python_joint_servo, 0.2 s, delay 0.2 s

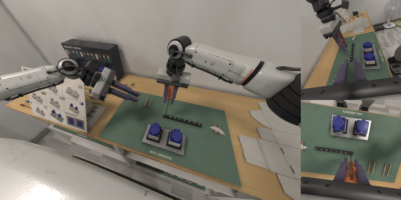R joints 91 0 -88 64 -90 93 -115, 505 42 162, 0 0 -100, 0 100 0, 25. L joints 47 81 -52 117 -54 48 -69, 430 187 216, 26 -79 -55, -96 -18 -19, 20. Torso joints 377. Base. Camera 145 24 546, 64 21 -74, 31 -95 0
right.servo_j([1.584, -0.003, -1.529, 1.126, -1.575, 1.615, -2.011])
right.gripper.move(0.025)
left.servo_j([0.829, 1.415, -0.916, 2.049, -0.941, 0.830, -1.198])
left.gripper.move(0.020)
torso.move(0.377)
base.move(0.000, 0.000, 0.000)

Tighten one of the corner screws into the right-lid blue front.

right.servo_j([1.592, -0.002, -1.525, 1.127, -1.571, 1.622, -2.010])
right.gripper.move(0.000)
left.servo_j([0.828, 1.416, -0.916, 2.050, -0.941, 0.830, -1.198])
